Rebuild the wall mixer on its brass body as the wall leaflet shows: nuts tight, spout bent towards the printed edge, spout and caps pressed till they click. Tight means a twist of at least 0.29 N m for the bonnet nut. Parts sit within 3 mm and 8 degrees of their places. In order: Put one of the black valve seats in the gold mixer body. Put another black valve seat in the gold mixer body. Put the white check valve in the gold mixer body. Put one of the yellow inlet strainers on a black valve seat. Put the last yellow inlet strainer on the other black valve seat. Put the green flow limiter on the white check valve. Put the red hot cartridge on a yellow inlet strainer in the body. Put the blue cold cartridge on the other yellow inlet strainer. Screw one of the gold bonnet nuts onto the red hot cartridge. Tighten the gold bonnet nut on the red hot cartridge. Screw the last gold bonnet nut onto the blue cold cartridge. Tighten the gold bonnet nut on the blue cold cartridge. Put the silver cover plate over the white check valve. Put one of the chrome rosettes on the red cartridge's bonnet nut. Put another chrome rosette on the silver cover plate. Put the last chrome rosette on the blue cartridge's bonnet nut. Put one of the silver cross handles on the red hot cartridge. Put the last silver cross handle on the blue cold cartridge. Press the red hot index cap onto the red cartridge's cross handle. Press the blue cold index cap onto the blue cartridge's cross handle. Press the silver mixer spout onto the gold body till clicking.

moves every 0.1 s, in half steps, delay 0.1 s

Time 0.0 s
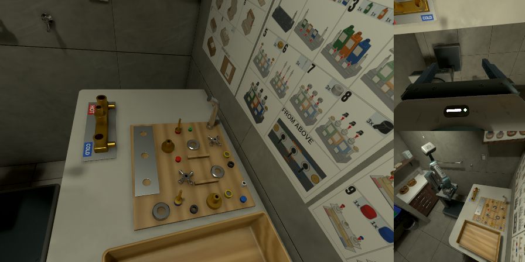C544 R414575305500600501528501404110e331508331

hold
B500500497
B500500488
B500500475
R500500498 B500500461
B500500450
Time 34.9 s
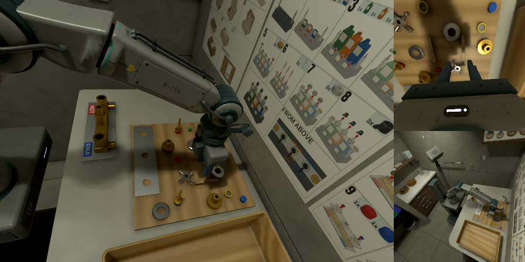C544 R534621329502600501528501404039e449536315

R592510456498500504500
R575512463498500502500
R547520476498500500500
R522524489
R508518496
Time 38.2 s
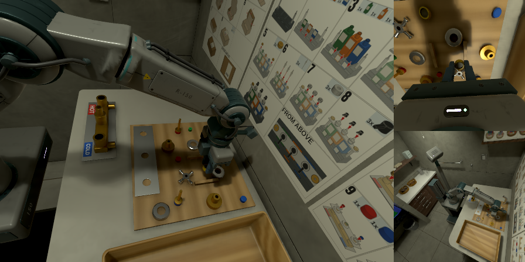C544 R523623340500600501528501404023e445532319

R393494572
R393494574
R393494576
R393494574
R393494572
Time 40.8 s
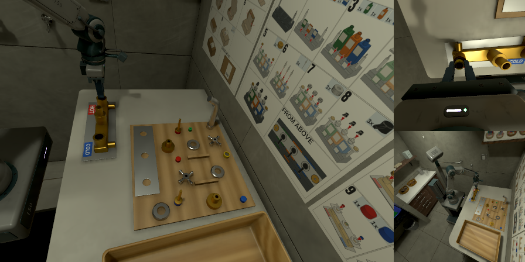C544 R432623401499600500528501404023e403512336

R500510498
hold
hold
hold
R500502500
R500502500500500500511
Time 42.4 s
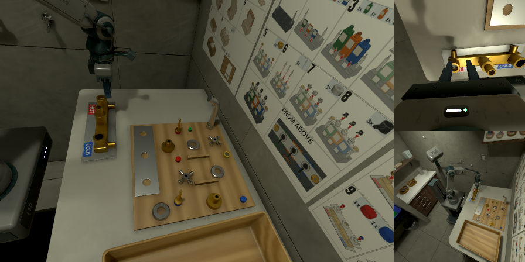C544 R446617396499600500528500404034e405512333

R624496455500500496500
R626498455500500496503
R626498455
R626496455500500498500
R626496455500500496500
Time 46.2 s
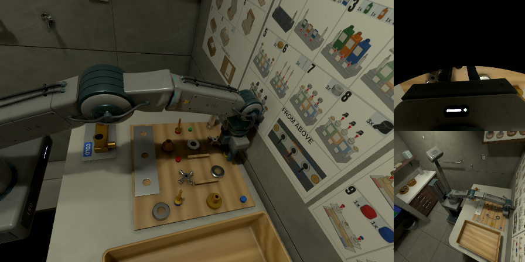C544 R554637359506600503528502404023e467566332

hold
R500498500500500500497
hold
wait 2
R498482498
R494462498
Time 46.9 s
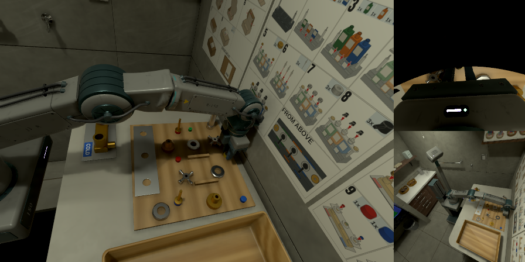C544 R554637359506600503528502404023e467566332

R478442497
R458438498
R428452495
R404474492
R386488492
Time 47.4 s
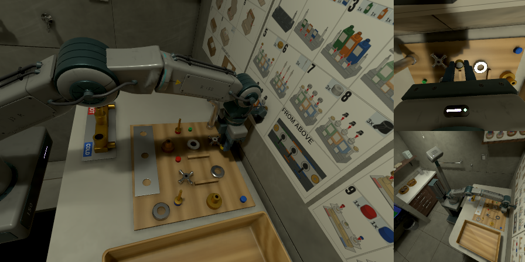C544 R543624359507600503528501404023e455545328

R380492491e417404473
R376492493
R376492491
R374494493502500502500
R374494495
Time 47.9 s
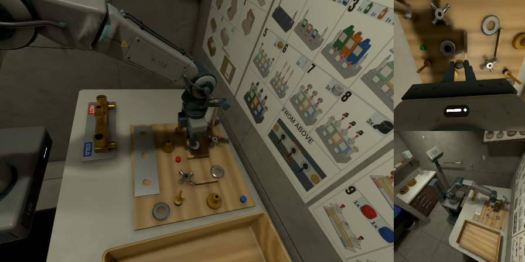C544 R508622356507600504528501404023e432522322

R376492493
R376492495
R376492495
R376492493
R376492493
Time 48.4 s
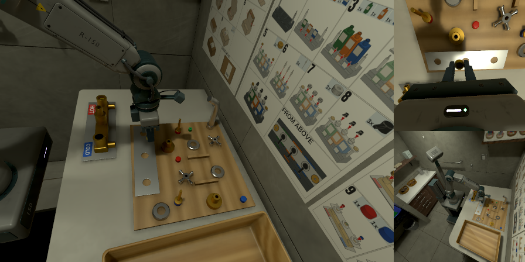C544 R479620355507600504528502404023e406511320

R380492495
R394494496
R410494497
R432496497
R452498500
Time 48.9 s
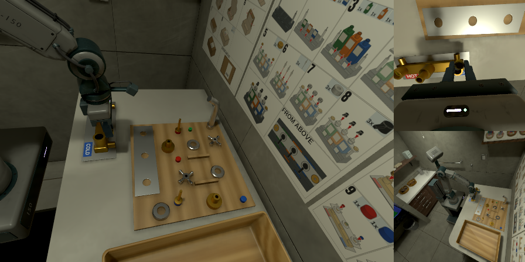C544 R451618353507600503528501404023e383507317

R474498499
hold
R500500500502500502500
hold
hold
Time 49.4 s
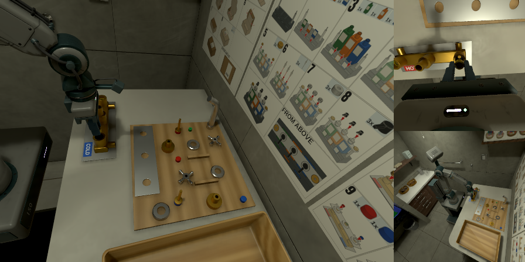C544 R446618353506600504528502404023e380507317

R500514500498500500500
R502526502496500500500
R502528502496500500500
R502520500
R500514500
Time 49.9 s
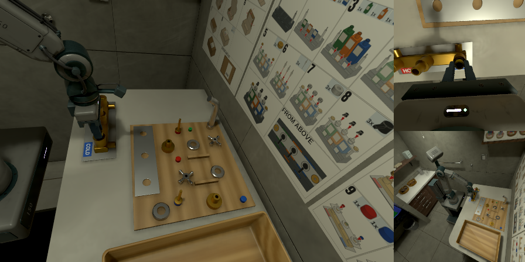C544 R447623353506600502528500404023e385507318

R500510500
R500506500
hold
hold
hold
R500500500
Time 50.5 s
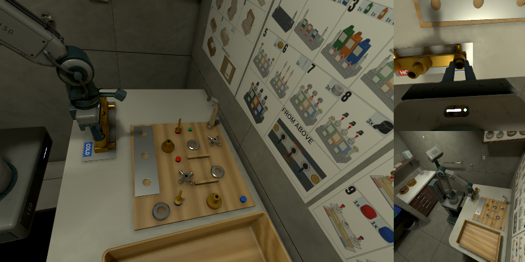C544 R447624353506600502528500404023e386507318

R500502500500500500511
hold
hold
hold
hold
hold
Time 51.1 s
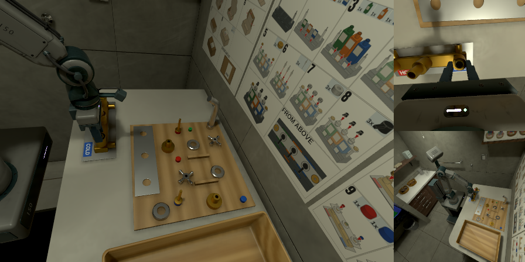C544 R446625353506600502528500404034e386507318

R500498500
R506486502
R518472507
R543474518500498498500
R569486531
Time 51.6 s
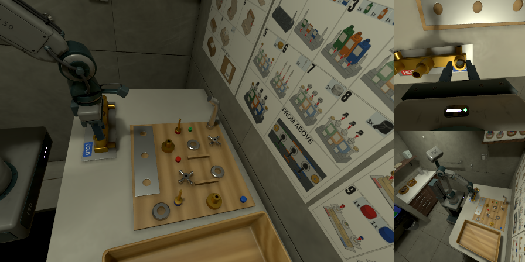C544 R451620355507600502528500404034e387507318

R594492542500496498500
R606492548500496496500
R612490550500496496500
R612490550502496496500
R614490550502496496500
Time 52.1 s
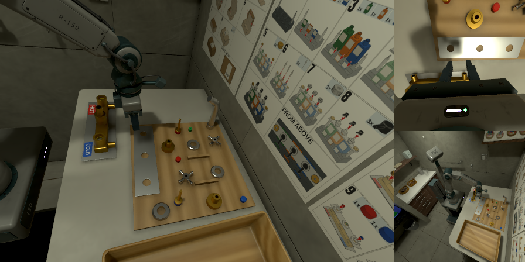C544 R478618368509600503532500405034e411512323

R612490548502496496497
R612490550500496496500e587544521
R612490550500496494500
R612496548
R604506548502496496500
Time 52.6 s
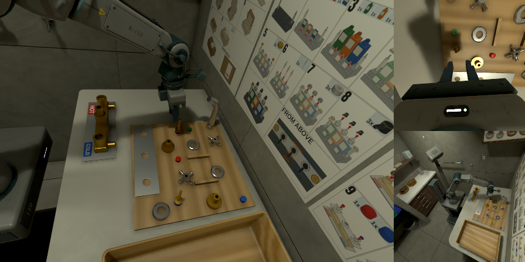C544 R507616381511599504535500406031e434525331

R579530537502496496500
R551550522
R524550511
R508540504
R500520500
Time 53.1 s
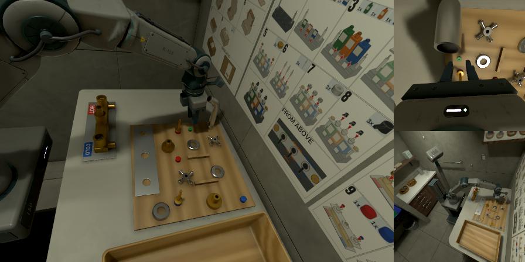C544 R520626387513599505536500407031e445536336

hold
hold
R498518500
R496534498502500502500
R498542498
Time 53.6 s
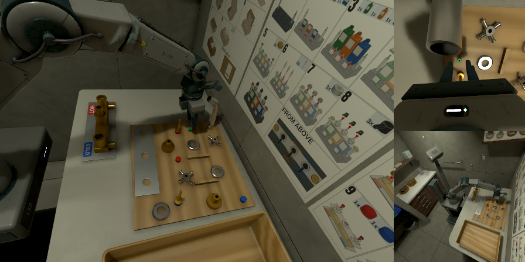C544 R519631386512599506536501407031e446537336

R500536498
R500526502
R500516502
R500508500
hold
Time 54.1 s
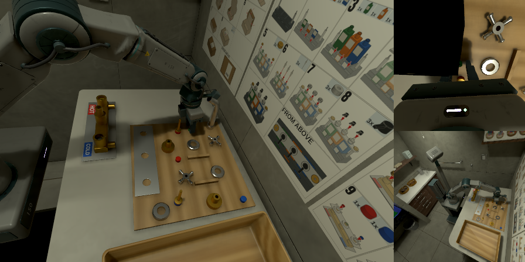C544 R519636387512599506536501407031e448539337

hold
R500498498500500500480
hold
hold
hold
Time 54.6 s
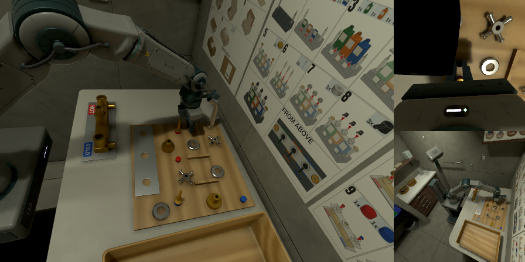C544 R519636386512599506536501407014e448539337

hold
R500500500500500500496
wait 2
R498480500
R498456500
R492428500
R480412497
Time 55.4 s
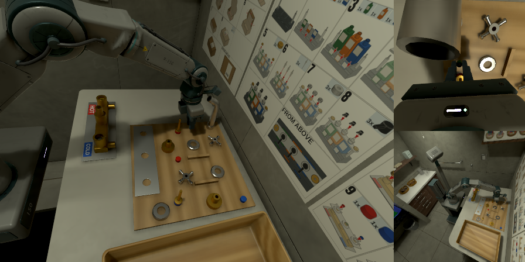C544 R518628386512599506536501407014e445535336

R452404494500502500500
R424408493
R396432490500504502500
R380460487500504502500
R370484487500504502500
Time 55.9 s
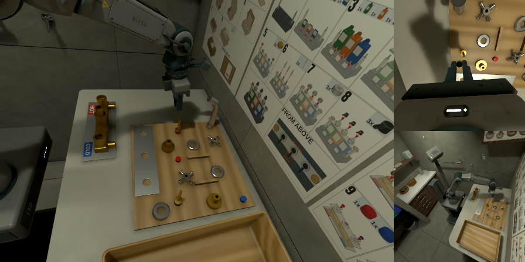C544 R494608384513599506534501406014e425519330

R368496487500504502500
R368502487500504502500
R368504487500504502500
R368504487502504500500
R372502487500504500500
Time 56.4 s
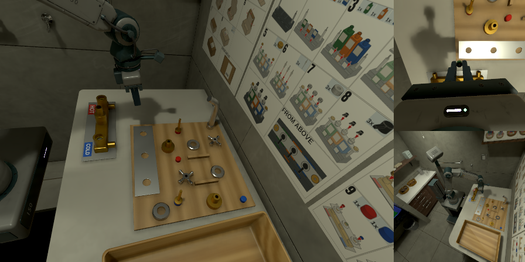C544 R463609380513599506531501405014e398509324

R386502488500504502500
R404502488
R430502491
R452502494
R476502497
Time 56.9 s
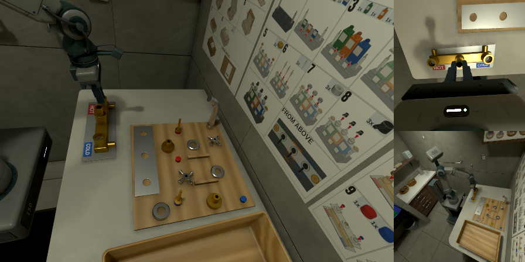C544 R440609377512599505529501404014e381507318

hold
hold
hold
R498514498
R498526498498500498500
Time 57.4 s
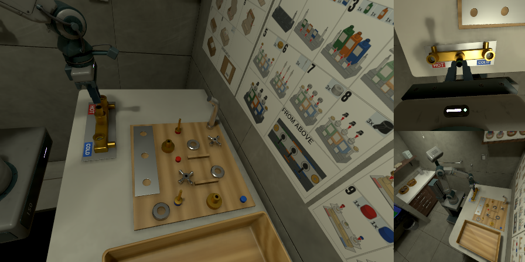C544 R439610377512599505529501404014e380507318

R498526500
R500518502
R500514500
R500512498
hold
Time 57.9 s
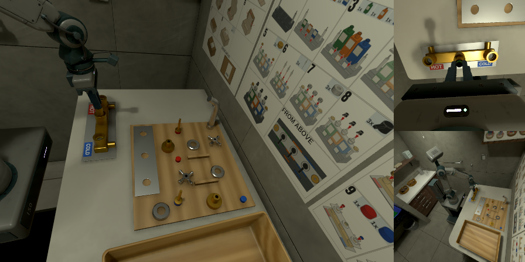C544 R439614377513599504529500404014e383507319

hold
hold
R502504500
R504502500
hold
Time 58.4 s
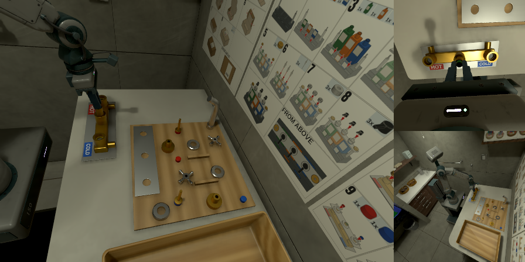C544 R439615377513599504529500404014e383507319

R502502502
hold
R500502502
hold
R498502500
hold
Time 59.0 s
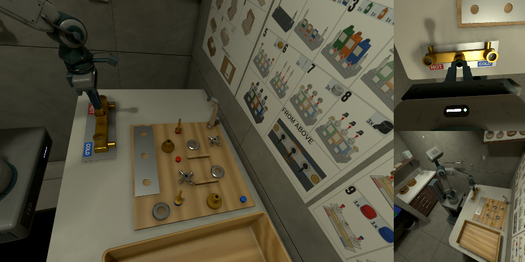C544 R439615377513599504529500404014e383507319

R500502498
hold
R502500498
R504500500
hold
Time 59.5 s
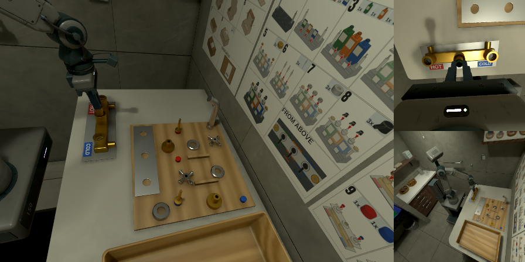C544 R439615377513599504529500404014e383507319

R502502500
hold
hold
hold
R500502500500500500511
hold
